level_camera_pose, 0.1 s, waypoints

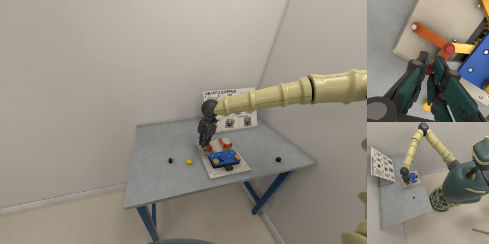R 120 499 514, -3 100 6, 45 6 -89, 10. Base. Camera 576, 0 57 82, 100 0 0
R530625378497600506545506411010 B500500500

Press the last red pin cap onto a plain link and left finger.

R532626375498600505545505411000
